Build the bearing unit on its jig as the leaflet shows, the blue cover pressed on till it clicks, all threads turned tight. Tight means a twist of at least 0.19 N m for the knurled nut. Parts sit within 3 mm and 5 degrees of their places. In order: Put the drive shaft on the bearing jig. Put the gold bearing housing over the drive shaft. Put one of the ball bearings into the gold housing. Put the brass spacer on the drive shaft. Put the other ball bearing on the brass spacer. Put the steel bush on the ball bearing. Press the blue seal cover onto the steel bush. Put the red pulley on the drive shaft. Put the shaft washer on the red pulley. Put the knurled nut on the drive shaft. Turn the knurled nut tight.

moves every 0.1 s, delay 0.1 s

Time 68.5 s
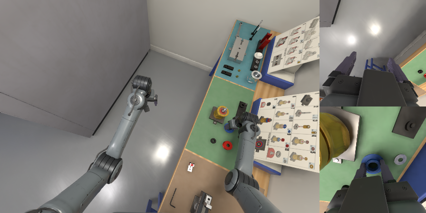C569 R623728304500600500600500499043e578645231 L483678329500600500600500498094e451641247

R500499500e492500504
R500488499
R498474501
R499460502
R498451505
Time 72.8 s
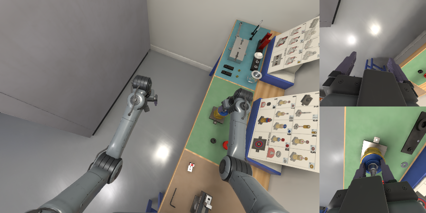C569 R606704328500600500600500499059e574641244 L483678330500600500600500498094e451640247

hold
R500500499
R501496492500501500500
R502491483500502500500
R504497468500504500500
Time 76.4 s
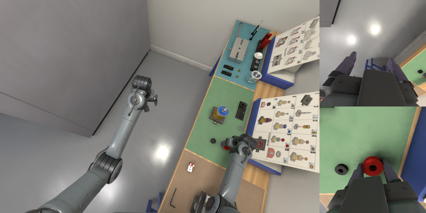C569 R614729275500600500596500473057e559649208 L483678329500600500600500498094e451641247

R500498500500500500490
R500487501500500500490
R500475504
R499465512
R498459519
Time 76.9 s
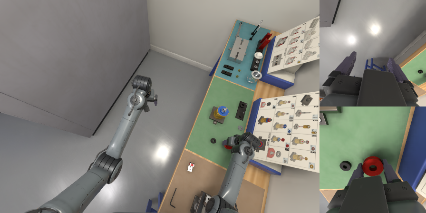C569 R614721276500600500596500472057e559649207 L483678329500600500600500498094e451641247

R497463524500503501500
R497470526500507501500
R496476527500512500500
R497479526500515500500
R497481526500517500500
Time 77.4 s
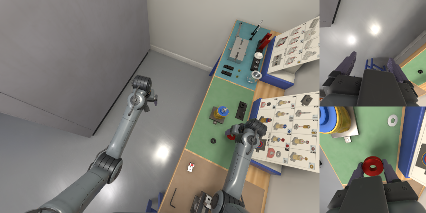C569 R612704290500600500592500460057e565649211 L483678329500600500600500498094e451641247

R496483527500517500500
R496484528500517500500
R496484529500517500500
R496485529500516500500
R496486529500516500500
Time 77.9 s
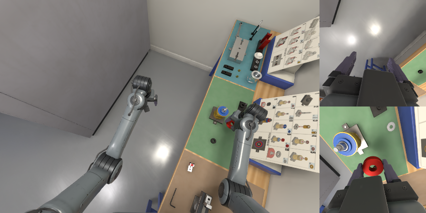C569 R610695305500600500574500432057e573647222 L483678329500600500600500498094e451641247

R496487529500517500500
R496487530500517500500
R496489531500516500500
R496493530500515500500
R496500525501511500500
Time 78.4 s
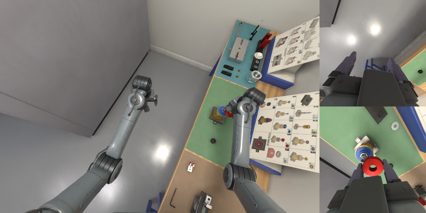C569 R608688321500600499549499413057e578643237 L483678329500600500600500498094e451641247

R497507518501506500500
R498507509
R499502503
R500499501500500500500
hold
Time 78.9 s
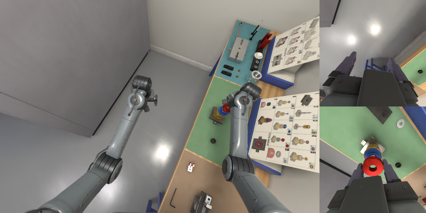C569 R606690328500600500541500409057e577640245 L483678329500600500600500498094e451641247

R501501500
R500507499
R499513499
R499514499
R500513500
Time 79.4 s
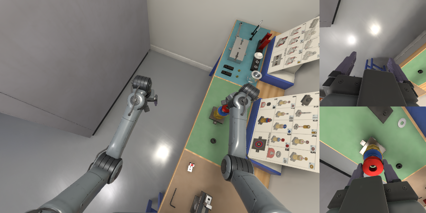C569 R606694328500600500541500409057e576640245 L483678329500600500600500498094e451641247

R500513500
R499512500
R500510500
R500507500
hold
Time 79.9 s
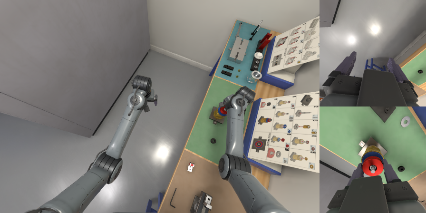C569 R606701328500600500541500409057e574640246 L483678329500600500600500498094e451641247

R500501500
hold
hold
R500501500500500500513
hold
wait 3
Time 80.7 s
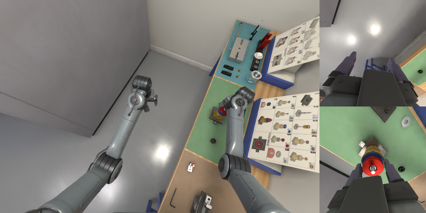C569 R606701328500600500541500409070e573640246 L483678329500600500600500498094e451641247

hold
R500494500500502500500
R500484500500505500500
R502478499500509500500
R505476497500513500500
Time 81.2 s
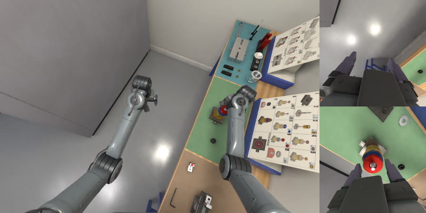C569 R607695328500600500534500406070e575640245 L483678329500600500600500498094e451641247

R509480494500516500500
R514487491500518500500
R517497489499518500500
R518507489499518500500
R517514489500517500500
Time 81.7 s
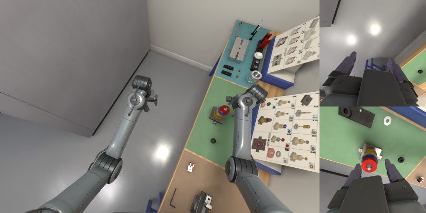C569 R613690323500600500505500400070e580640243 L483678329500600500600500498094e451641247

R515516489500517500500
R515516489500518500500
R517516490500518500500
R516517490500517500500
R516516490500517500500
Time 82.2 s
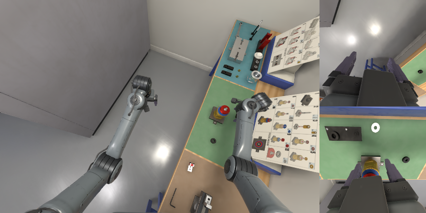C569 R622699318499600500472500404070e579640244 L483678329500600500600500498094e451641247

R518518489500514499500
R523523486500507499500
R526528482500502500500
R529532480
R527531483
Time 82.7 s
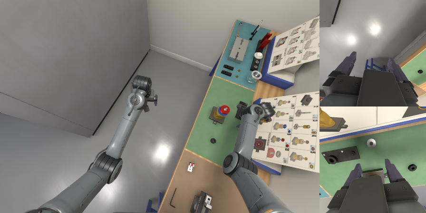C569 R634712310499600500456500410070e578639246 L483678329500600500600500498094e451641247

R519527488
R511518494
hold
R501501500
hold
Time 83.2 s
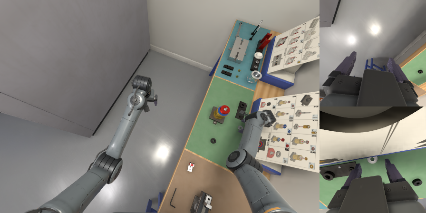C569 R642722305500600500456500410070e582637249 L483678329500600500600500498094e451641247

hold
R499508500500500500479
R499515500
R500517500
R501514500
R501508500
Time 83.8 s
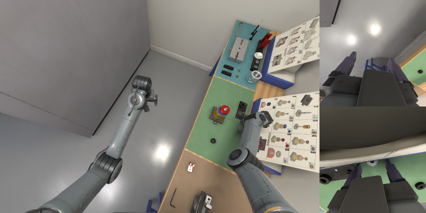C569 R641727305499600500456500410070e583635250 L483678329500600500600500498094e451641247

R500502500
hold
hold
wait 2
R500500500500500500460
R500500500500500500460
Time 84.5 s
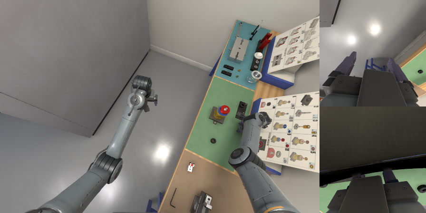C569 R641729305500600500456500410049e584635251 L483678329500600500600500498094e451641247

R500500500500500500460
R500500500500500500460
R500500500500500500466
hold
R500493500500499500500
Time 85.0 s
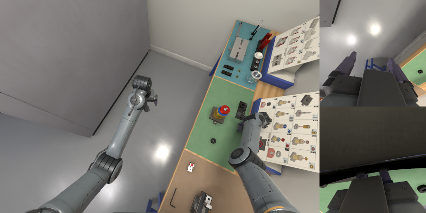C569 R641729305500600500456500410034e584635251 L483678329500600500600500498094e451641247

R500481500500497500500
R497468502500492500500
R492458505499487500500
R486454509499484500500
R480456512500483500500
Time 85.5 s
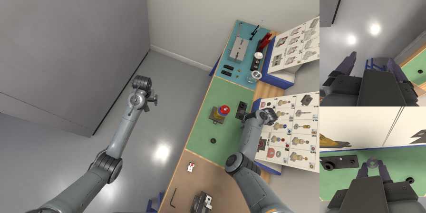C569 R638711307501600500473500404034e580640244 L483678329500600500600500498094e451641247

R473460515500482501500
R467465519499482501500
R464470522499483501500
R462475523500483501500
R461480524500482501500
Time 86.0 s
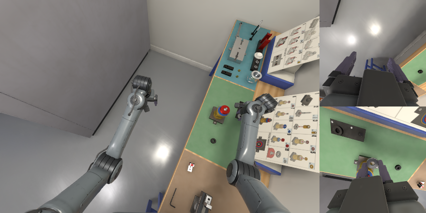C569 R620692318500600500506500400034e581641240 L483678329500600500600500498094e451641247

R459484524500483500500
R465493521500487500500
R476504515
R487509508
hold
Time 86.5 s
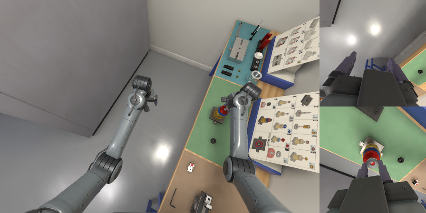C569 R605690327500600499524499403034e578640244 L483678329500600500600500498094e451641247

hold
hold
hold
hold
R500504500
R500509500
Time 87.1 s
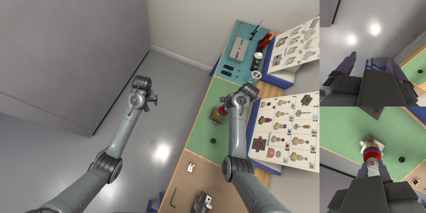C569 R605691327500600500524500403034e576640244 L483678329500600500600500498094e451641247

R499511500
R500510500
R500508500
R500506500
R500504500
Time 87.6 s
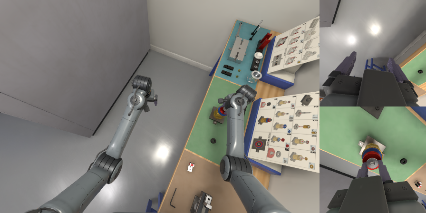C569 R604696327500600500524500403034e574640245 L483678329500600500600500498094e451641247

hold
hold
R500501500500499500515
hold
R500501500500500500500
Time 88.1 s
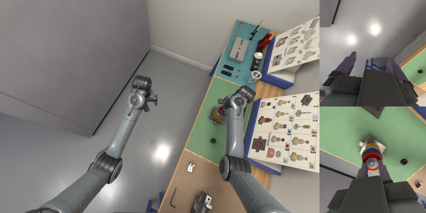C569 R604697327500600500525500403034e574640245 L483678329500600500600500498094e451641247

hold
hold
hold
R499496497500498500500
R498488492500495500500
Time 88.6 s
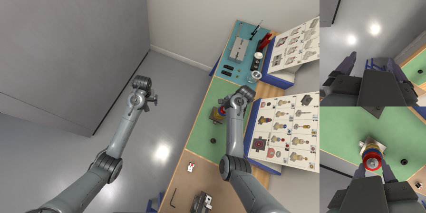C569 R604696327500600500526500403049e574641244 L483678330500600500600500498094e451641247

R496487485500490500500
R494496477500485500500
R492505473500482500500
R492510472500482501500
R492512474500482501500
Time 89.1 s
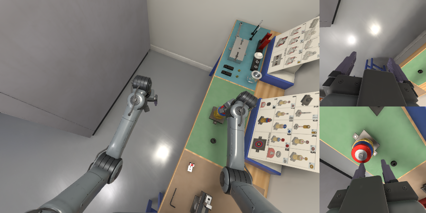C569 R601695315500600500551500414049e573645231 L483678329500600500600500498094e451641247

R493513475500481500500
R493514475500481500500
R493515474500482500500
R493516474500484500500
R492518472499488500500
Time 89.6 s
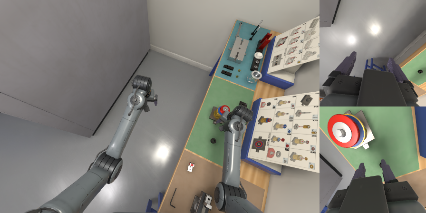C569 R597703301500600500577501436049e567648216 L483678329500600500600500498094e451641247

R491523468500493500500
R490529463
R490531465
R493528476
R496519488
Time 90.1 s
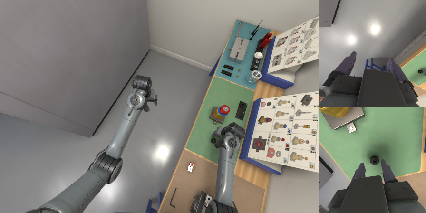C569 R592718284500600500581501441049e557648202 L483678329500600500600500498094e451641247

R498508496
hold
hold
R501509499
R501518499
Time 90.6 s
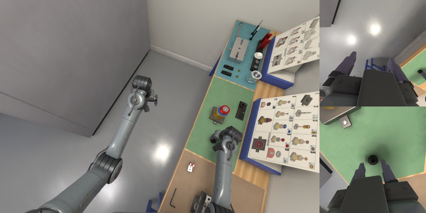C569 R592721282500600500581500441049e556648202 L483678329500600500600500498094e451641247

R500520500
R500517501
R500510500
hold
hold
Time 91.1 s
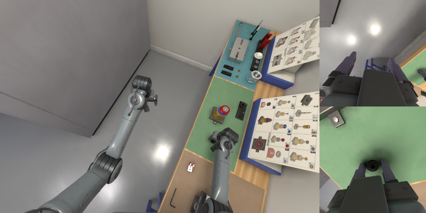C569 R592729282500600500581500441049e555648205 L483678329500600500600500498094e451641247

hold
R499500500499500500460
R500500500499500500460
R500500500500500500460
hold
R500500500500500500461
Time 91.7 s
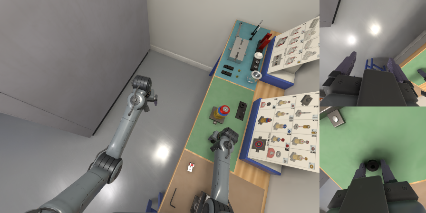C569 R592729282500600500581500441039e555648205 L483678329500600500600500498094e451641247

hold
R500498500
R500487500
R501472502
R503459505
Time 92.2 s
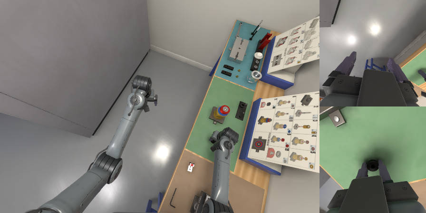C569 R592726282500600500581500441034e555648204 L483678329500600500600500498094e451641247

R503454509500498500500
R503461511500488500500
R504470511500477500500
R504476512500465500500
R504480514500457500500
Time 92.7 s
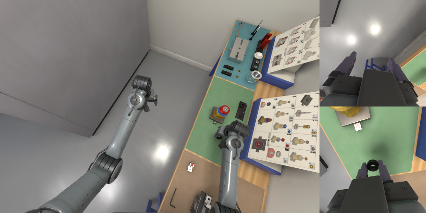C569 R594705287500600500590500457034e562648202 L483678329500600500600500498094e451641247

R504482516500454500500
R505483517500454500500
R506485519500454500500
R506488520500454500500
R507490521500454500500
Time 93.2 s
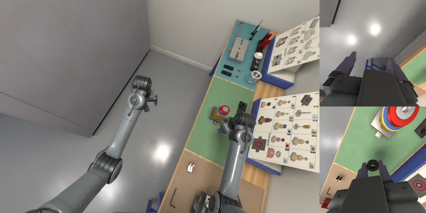C569 R596695297500600500587500549034e562649215 L483678329500600500600500498094e451641247

R507492522500454500500
R507493522500454500500
R507494522500454500500
R507495523500453500500
R507495524500453500500
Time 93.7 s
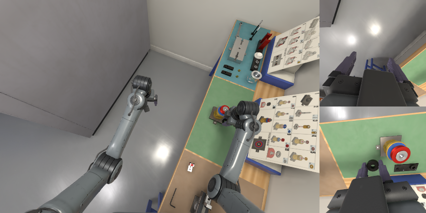C569 R600691309500600500517500598034e564646230 L483678329500600500600500498094e451641247

R507496523500454500500
R507496523500454500500
R508497523500454500500
R508497523501456500500
R507500521501469501500
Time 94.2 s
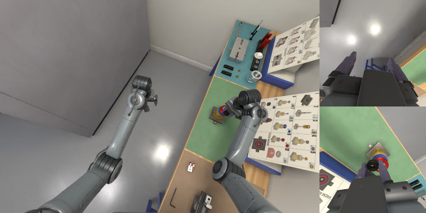C569 R604689322500600499435501576034e571641245 L483678329500600500600500498094e451641247

R505503518500483501500
R503503511500493500500
hold
hold
R500500500500500500500
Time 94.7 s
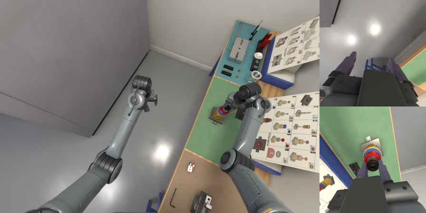C569 R606690328500600500418500558034e575638249 L483678329500600500600500498094e451641247

hold
hold
R500503500
R500507500
R501508500
